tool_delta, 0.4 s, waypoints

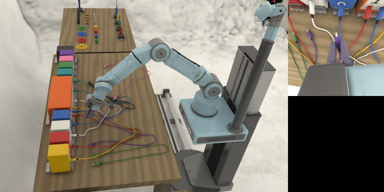R -215 1035 1123, -38 91 -19, -45 0 90, 11. Base. Camera 1138, 4 62 79, 100 -7 0

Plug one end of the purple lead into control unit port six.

R488665494490500523490 B500500500
